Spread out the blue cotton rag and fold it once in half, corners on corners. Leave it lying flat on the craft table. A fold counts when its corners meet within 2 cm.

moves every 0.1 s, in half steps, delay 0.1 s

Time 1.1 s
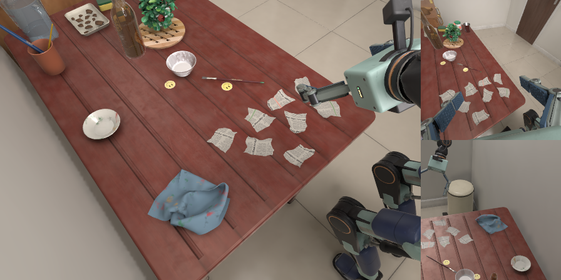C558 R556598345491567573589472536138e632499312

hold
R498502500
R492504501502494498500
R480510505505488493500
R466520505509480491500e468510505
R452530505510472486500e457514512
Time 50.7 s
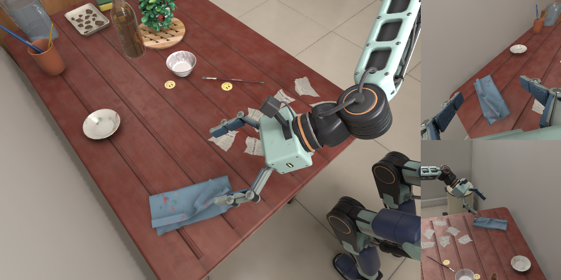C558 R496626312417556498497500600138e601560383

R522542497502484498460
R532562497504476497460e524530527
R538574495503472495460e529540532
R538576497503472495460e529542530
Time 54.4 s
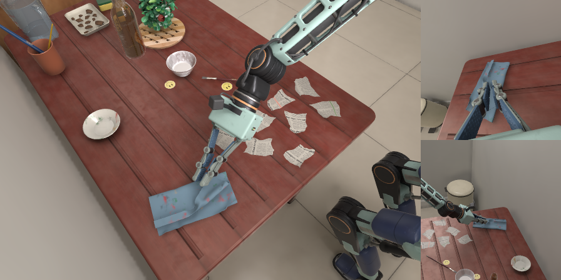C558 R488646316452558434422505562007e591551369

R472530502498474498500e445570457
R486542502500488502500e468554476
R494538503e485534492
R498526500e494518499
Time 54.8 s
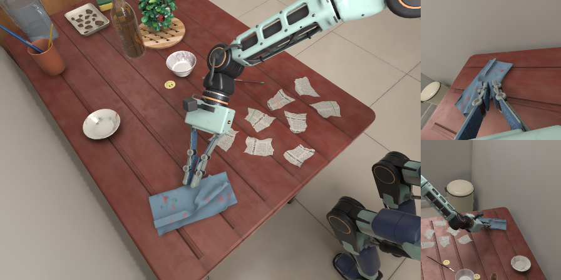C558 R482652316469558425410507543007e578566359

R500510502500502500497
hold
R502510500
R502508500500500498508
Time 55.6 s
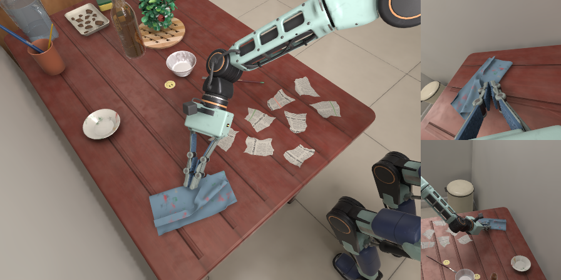C558 R482655317468557424410507543005e578568359

R518506495505500505536
R521506493505500503500
R519506493502500502536
R519506493502500502500
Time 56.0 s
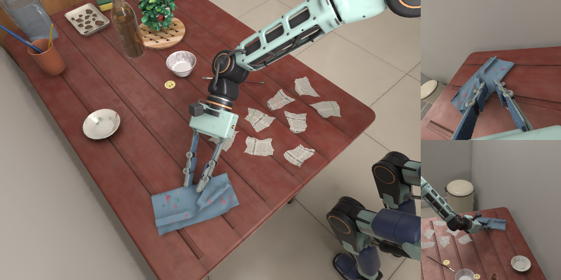C558 R484655316466557425410503543035e580564360

R517506491502500502524
R517506490
R517506490500500498527
R515506490
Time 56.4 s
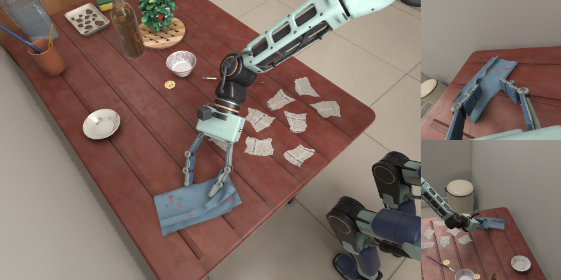C558 R488655314466557426410502543073e582561362

R514506488500500500526
R514506486
R514508484502500498527
R512510482
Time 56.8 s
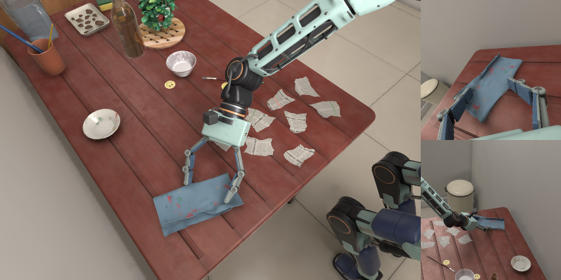C558 R491656311466557425410502543110e583559362

R510506482500500500500
R506478489
R504450497500504500500
R499434506500516500500
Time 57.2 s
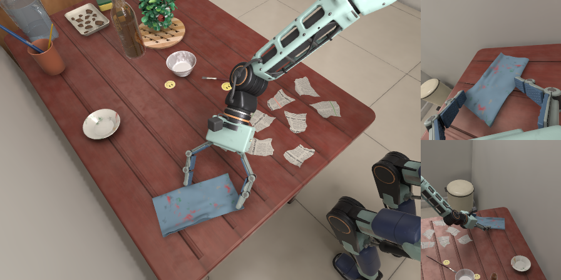C558 R493654308465557426410502544129e585554362

R498436514500532500504
R496438517500544502500
R497442519502550502505e565440529
R498456516502542500500
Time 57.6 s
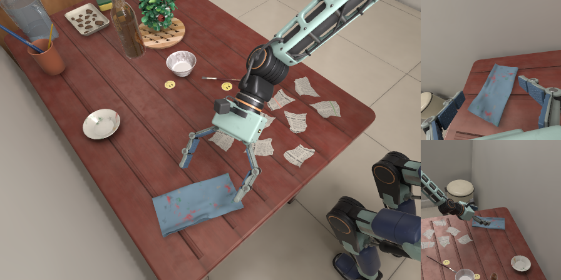C558 R492641310450557435421501562134e593542364

R500468512502532500500
R497476508500526502500
R499480504500524502500
R501476506502526500500e548608606
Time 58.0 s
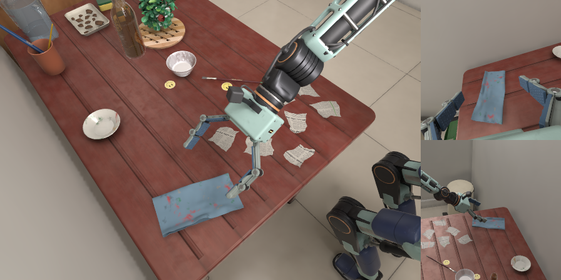C558 R492633313434558452442500581136e603539372

R498464512502532502500e538604583
R493458519501532504500e521570546
R494474511501518504500
hold
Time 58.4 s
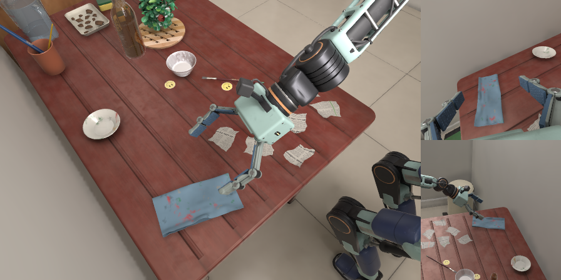C558 R492626316424558470462500593136e611558389

hold
hold
hold
hold
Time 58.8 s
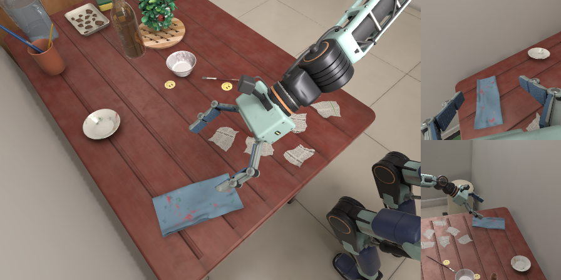C558 R492626317424558470463499593136e611559389

hold
hold
hold
R500500500500502500500
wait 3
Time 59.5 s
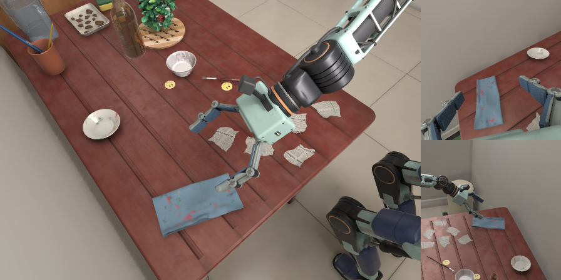C558 R492626317424558471464499593136e611559390

hold
hold
hold
hold
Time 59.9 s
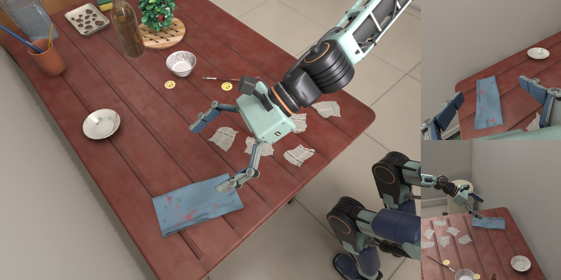C558 R492626317424558471464499593136e611559390

done
